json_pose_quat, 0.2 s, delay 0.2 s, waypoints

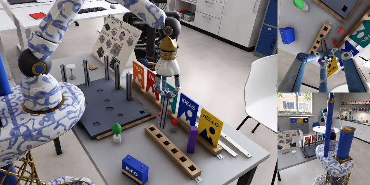R 458 -261 215, -3 -8 -100, 100 1 -4, 10, tips 0 -8 143, 15 6 145, -14 6 145. Base. Camera -68 -880 735, 46 71 -54, 84 -54 2
{"arm": {"position": [0.458, -0.261, 0.215], "rotation": [0.015, 0.702, 0.711, -0.040], "gripper": 0.010, "thumb": [0.000, -0.008, 0.143], "index": [0.015, 0.006, 0.145], "middle": [-0.014, 0.006, 0.145]}, "base": [0.000, 0.000, 0.000]}

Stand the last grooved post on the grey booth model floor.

{"arm": {"position": [0.466, -0.163, 0.215], "rotation": [0.012, 0.701, 0.711, -0.041], "gripper": 0.008, "thumb": [0.000, 0.003, 0.137], "index": [-0.015, -0.003, 0.125], "middle": [0.015, -0.004, 0.125]}, "base": [0.000, 0.000, 0.001]}
